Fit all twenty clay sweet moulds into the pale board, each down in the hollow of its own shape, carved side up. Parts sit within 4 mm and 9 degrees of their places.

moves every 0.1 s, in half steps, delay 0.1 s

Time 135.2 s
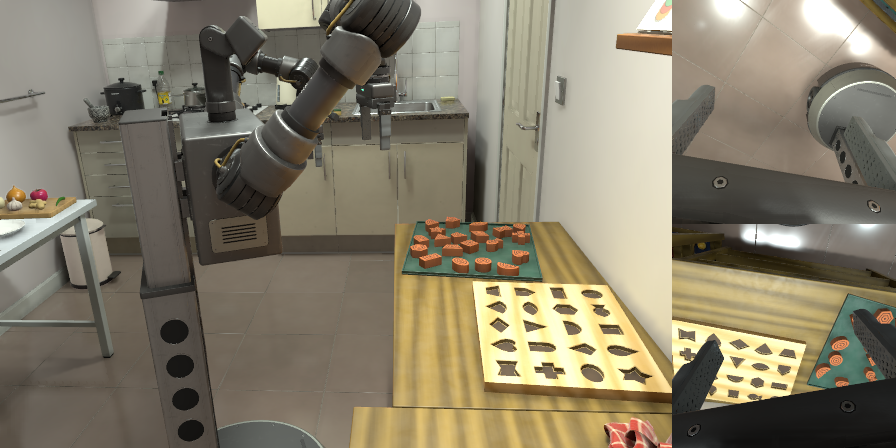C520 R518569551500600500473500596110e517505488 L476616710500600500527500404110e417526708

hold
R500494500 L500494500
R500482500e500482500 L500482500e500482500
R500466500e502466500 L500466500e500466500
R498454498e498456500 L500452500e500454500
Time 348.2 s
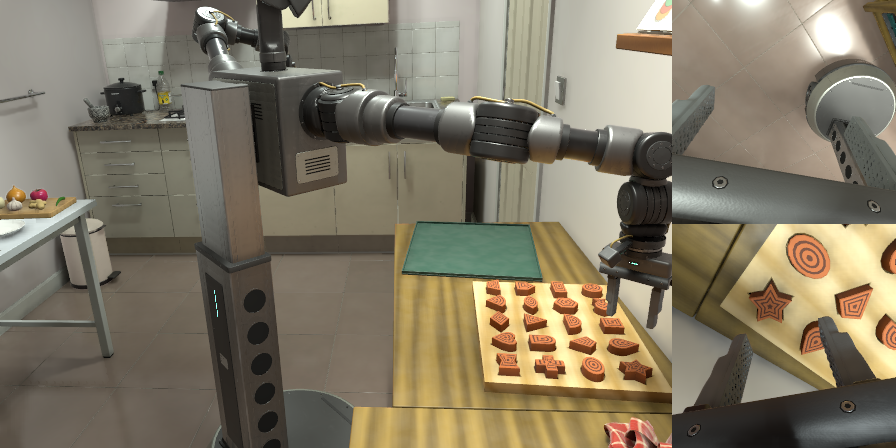C520 R625638471500600500431500573057e569554489 L450594758500600500558500419110e395504737

hold
hold
hold
hold
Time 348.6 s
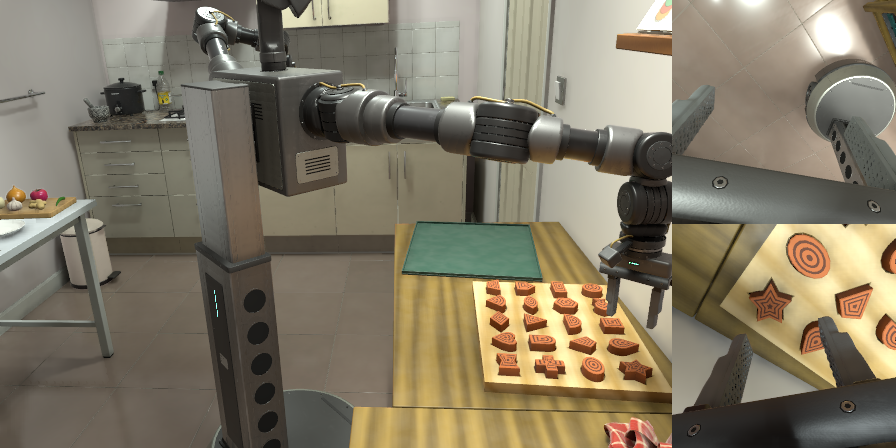C520 R625638471500600500431500573057e569554489 L450594758500600500558500419110e395504737

done
